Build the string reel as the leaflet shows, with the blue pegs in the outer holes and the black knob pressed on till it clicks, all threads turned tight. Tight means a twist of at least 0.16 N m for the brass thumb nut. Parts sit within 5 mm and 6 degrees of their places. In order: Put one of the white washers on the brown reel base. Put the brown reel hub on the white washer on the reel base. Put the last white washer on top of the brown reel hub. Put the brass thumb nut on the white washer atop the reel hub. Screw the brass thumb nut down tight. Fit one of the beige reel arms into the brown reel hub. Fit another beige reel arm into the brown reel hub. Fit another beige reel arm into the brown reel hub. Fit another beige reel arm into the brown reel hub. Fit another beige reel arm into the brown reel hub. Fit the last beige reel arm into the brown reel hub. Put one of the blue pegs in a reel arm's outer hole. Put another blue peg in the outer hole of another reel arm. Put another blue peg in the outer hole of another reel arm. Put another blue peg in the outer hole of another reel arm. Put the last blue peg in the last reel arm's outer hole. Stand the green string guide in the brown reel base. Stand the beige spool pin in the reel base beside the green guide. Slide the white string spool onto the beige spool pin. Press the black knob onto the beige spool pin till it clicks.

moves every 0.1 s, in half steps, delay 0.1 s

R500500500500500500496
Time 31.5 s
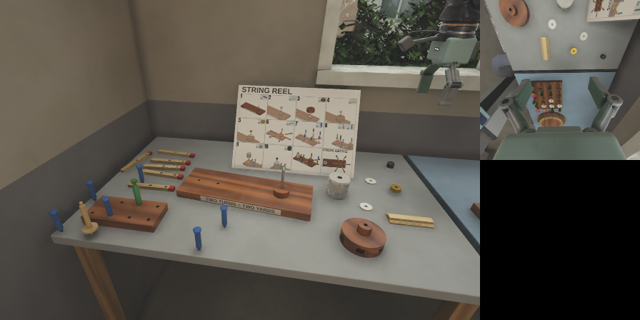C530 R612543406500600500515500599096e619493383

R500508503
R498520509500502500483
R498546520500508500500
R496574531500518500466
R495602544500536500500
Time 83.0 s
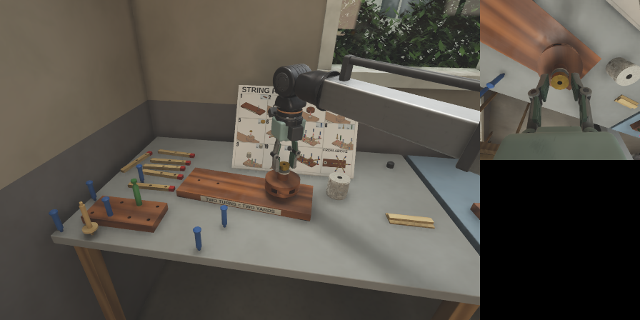C530 R529590410500600500589500545040e544534390

R500500500500348500500
R500500500500348500500
R500500500500348500500
R500500500500348500500
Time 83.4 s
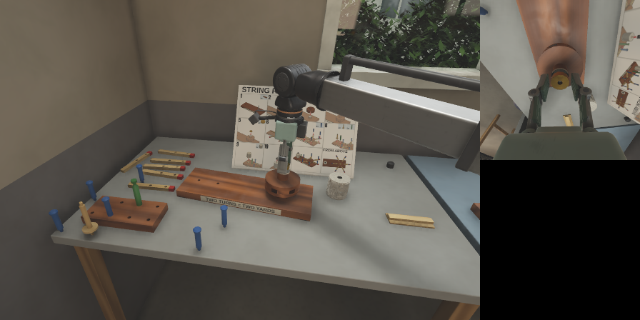C530 R529590410500600500515500599040e544534391

R500500500500348500500
R500500500500348500500
R500500500500350500500
R500500500501350501500
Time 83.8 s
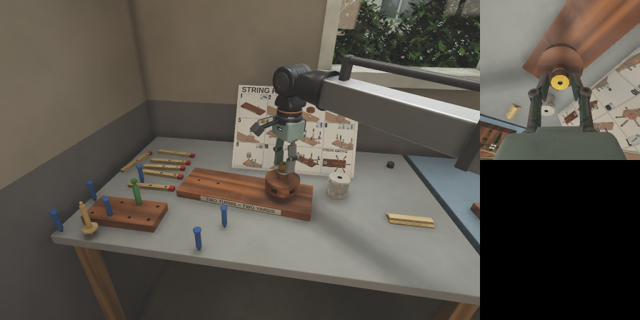C530 R529590410500600500436500577040e544534391

R500500500501348501500
R500500500501356501486
R500500500500394500500
hold
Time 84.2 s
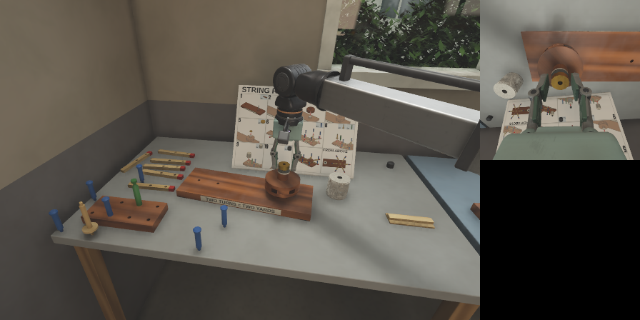C530 R529590410500600500401500514040e545534390

hold
R500500500500502500500
R500500500500546500500
R500500500500592500500
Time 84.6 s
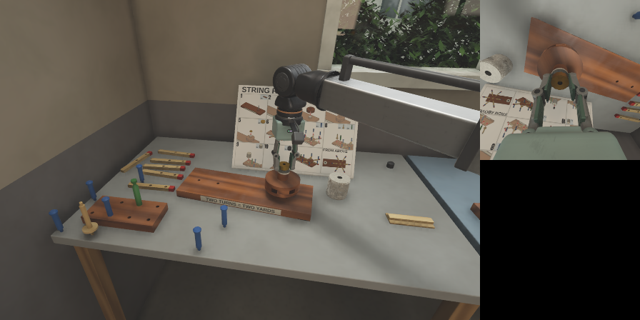C530 R529590410500600500401500489031e544534391

R500500500500628500500
R500500500500644500500
R500500500500650500500
R500500500500652500500
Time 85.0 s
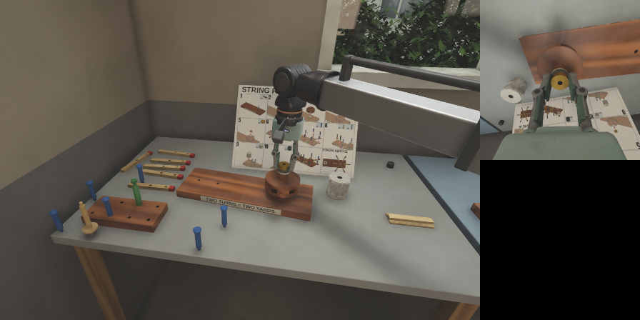C530 R529590410500600500411500546031e544534391

R500500500500652500500
R500500500500652500500
R500500500500652500500
R500500500500652500500
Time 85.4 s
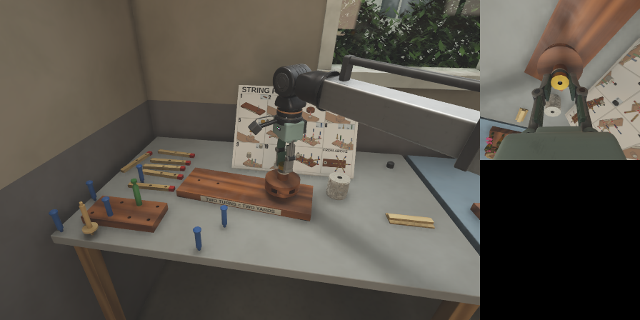C530 R529590410500600500475500597031e544534390

R500500500500652500500
R500500500500652500500
R500500500500652500500
R500500500500652500500
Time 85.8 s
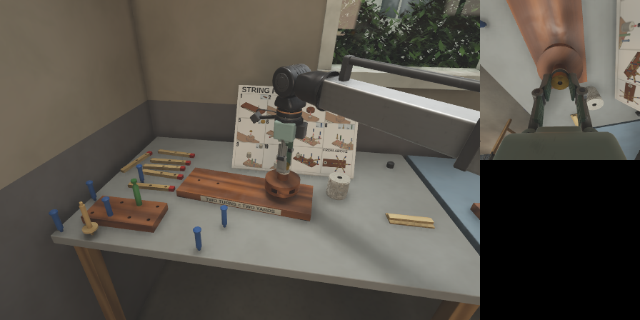C530 R529590410500600500565500576031e544534390

R500500500500652500500
R500500500500652500500
R500500500500652500500
R500500500500652500500
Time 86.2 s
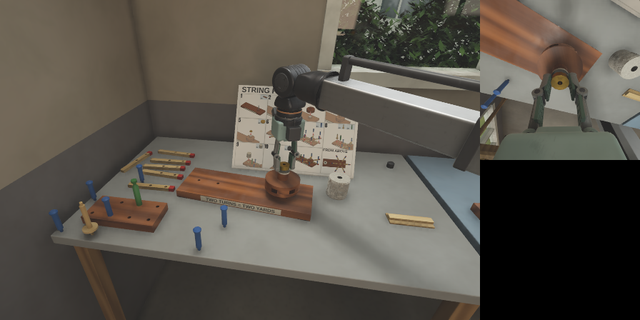C530 R529590410500600500600500502031e544534391

R500500500500652500500
R500500500501652501500
R500500500501652501500
R500500500500652500500
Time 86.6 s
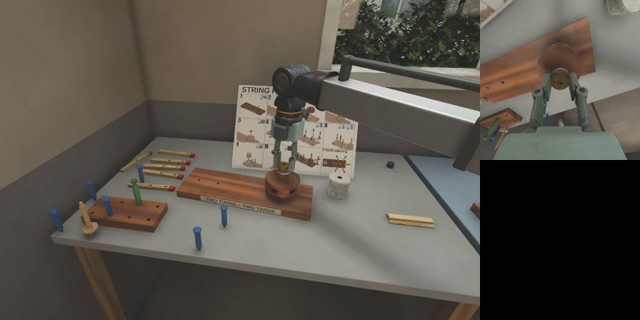C530 R529590410500600500575500434031e544534391

R500500500500652500500
R500500500500652500500
R500500500500652500500
R500500500500644500500
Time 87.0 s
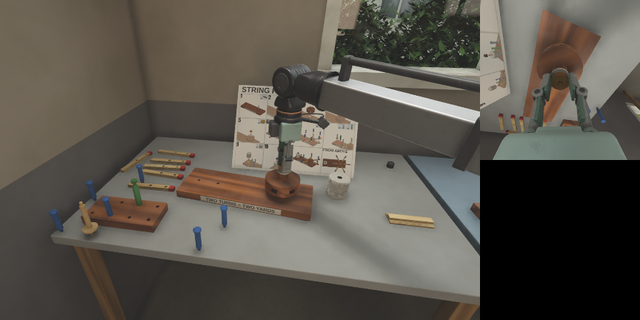C530 R529590410500600500500500400031e544534391

R500500500500604500500
R500500500500558500500
hold
hold
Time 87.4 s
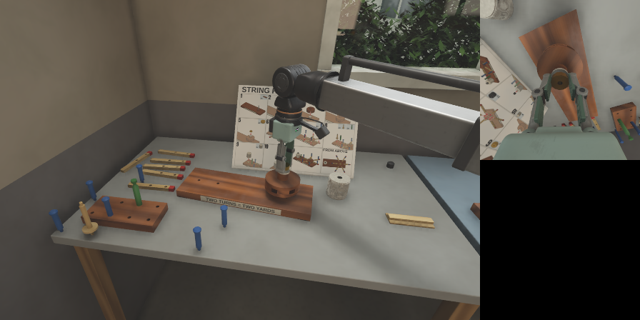C530 R529590410500600500440500420031e544534391

R500500500500502500500
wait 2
R500500500500500500510
R500500500500500500509
hold
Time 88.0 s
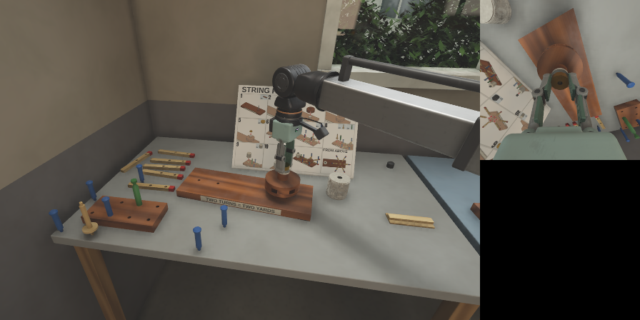C530 R529590410500600500438500422031e544534391

hold
hold
hold
R500500500500474500500
R500500500500430500500
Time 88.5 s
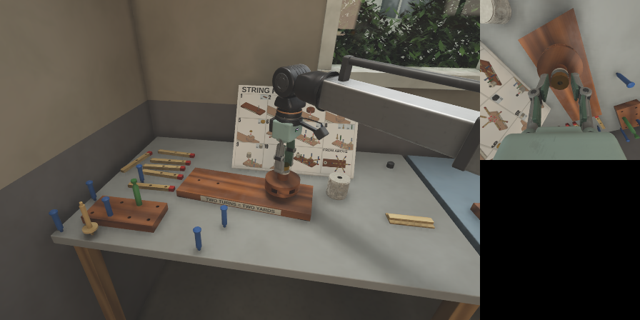C530 R529590410500600500438500422040e544534391

R500500500500388500500
R500500500500362500500
R500500500500352500500
R500500500500348500500
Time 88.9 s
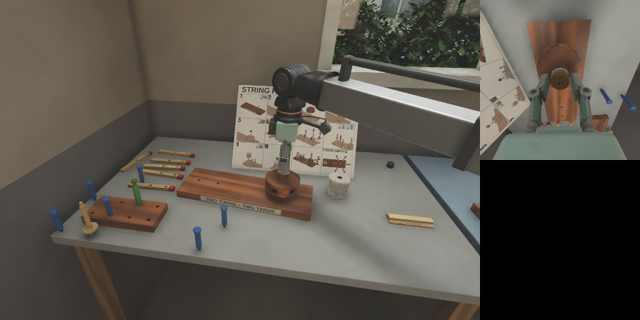C530 R529590410500600500482500402040e544534391

R500500500500348500500
R500500500500348500500
R500500500500348500500
R500500500500348500500
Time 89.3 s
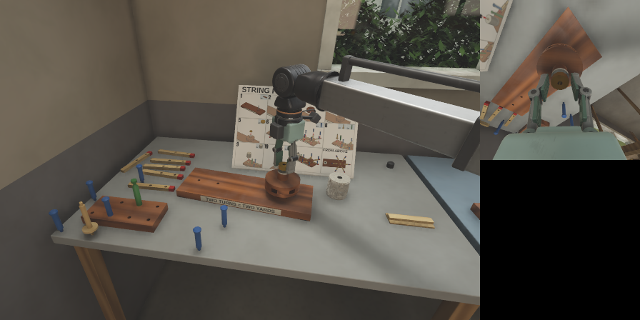C530 R529590410500600500562500421040e544534390

R500500500500350500500
R500500500500350500500
R500500500500348500500
R500500500500348500500
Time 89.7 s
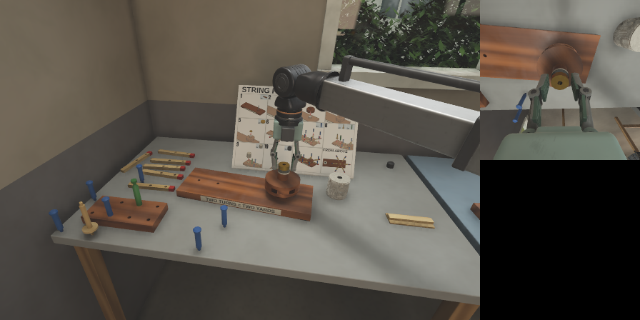C530 R529590410500600500600500494040e544534390

R500500500500348500500
R500500500500348500500
R500500500500348500500
R500500500500348500500
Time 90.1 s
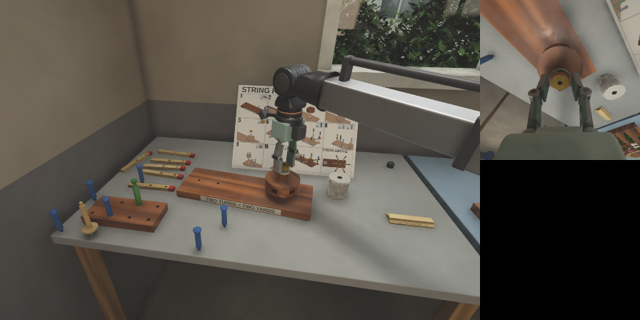C530 R529590410500600500563500578040e544534391

R500500500500348500500
R500500500501348499500
R500500500501348499500
R500500500500350500500
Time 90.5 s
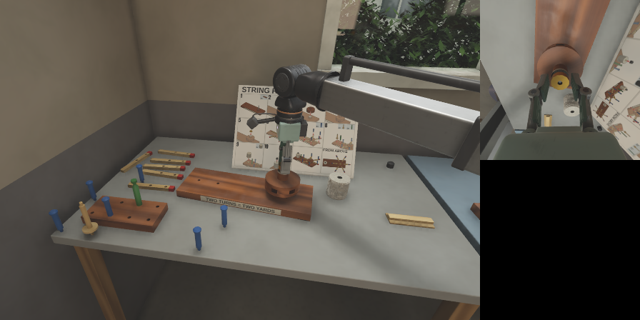C530 R529590410500600500494500600040e544534391

R500500500500350500500
R500500500500348500500
R500500500500348500500
R500500500500348500500
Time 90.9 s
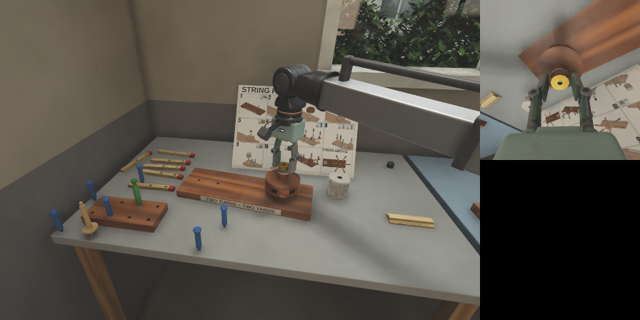C530 R529590410500600500422500562040e544534391

R500500500500374500486
R500500500500418500500
hold
hold
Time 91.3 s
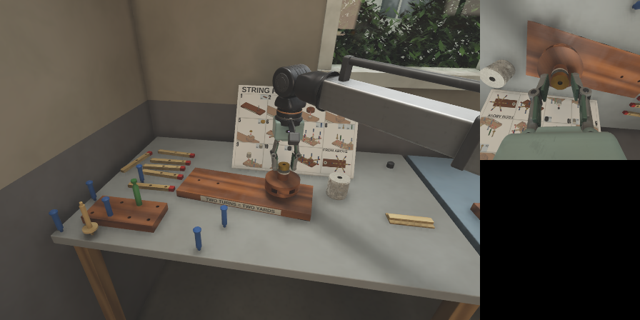C530 R529590410500600500400500494039e544534391

hold
hold
R500500500500526500500
R500500500500570500500
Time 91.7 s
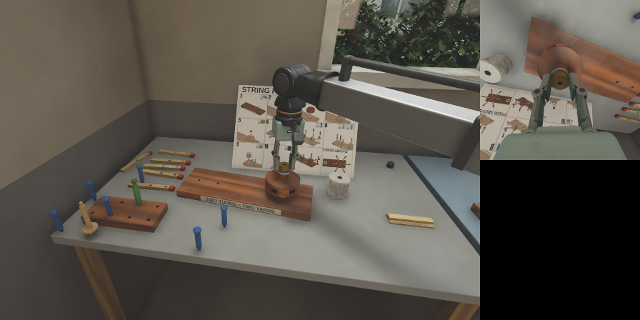C530 R529590410500600500401500489031e544534391

R500500500500614500500
R500500500500638500500
R500500500500648500500
R500500500500650500500
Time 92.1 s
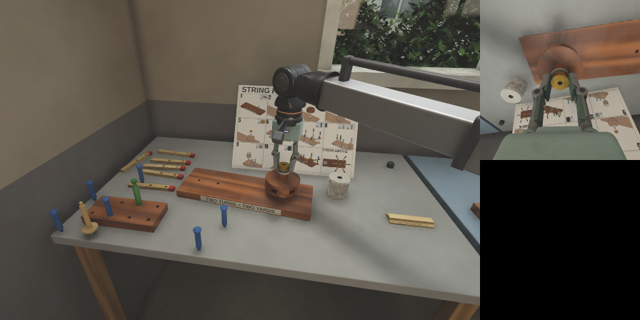C530 R529590410500600500416500555031e544534391

R500500500500652500500
R500500500500652500500
R500500500500652500500
R500500500500652500500
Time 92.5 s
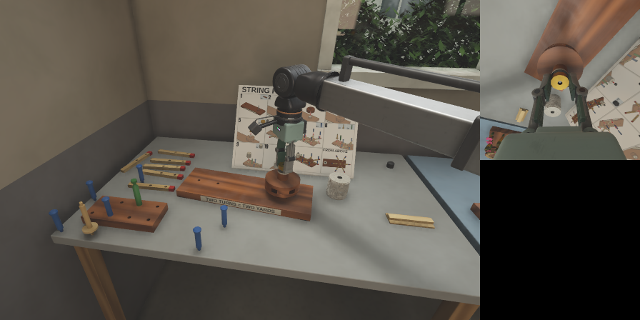C530 R529590410500600500475500597031e544534391

R500500500500652500500
R500500500500652500500
R500500500500652500500
R500500500500652500500
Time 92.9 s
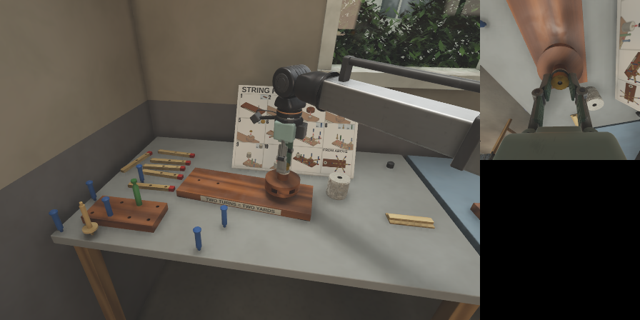C530 R529590410500600500565500576031e544534390

R500500500500652500500
R500500500500652500500
R500500500500652500500
R500500500500652500500
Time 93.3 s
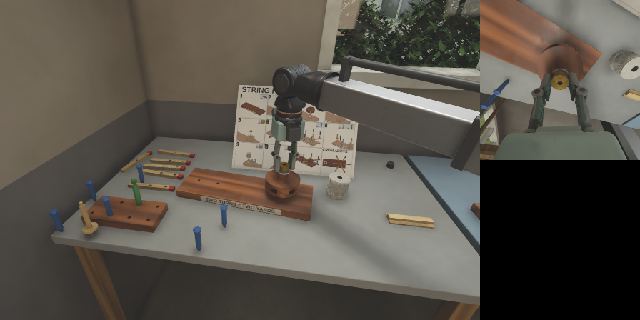C530 R529590410500600500600500502031e544534391

R500500500500652500500
R500500500500652500500
R500500500500652500500
R500500500500652500500
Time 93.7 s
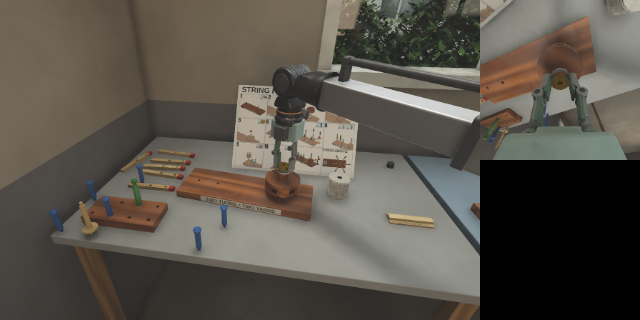C530 R529590410500600500575500434031e544535391

R500500500500652500500
R500500500500652500500
R500500500500652500500
R500500500500652500500
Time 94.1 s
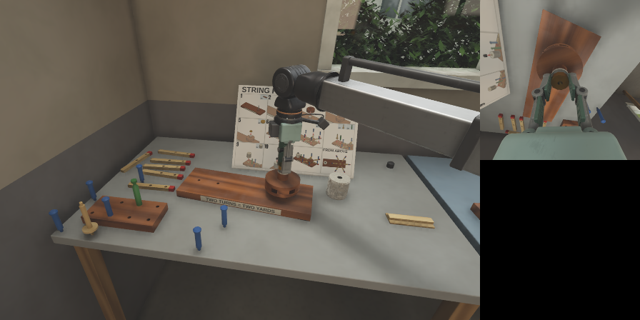C530 R529590410500600500500500400031e544535391

R500500500500626500500
R500500500500582500500
hold
hold
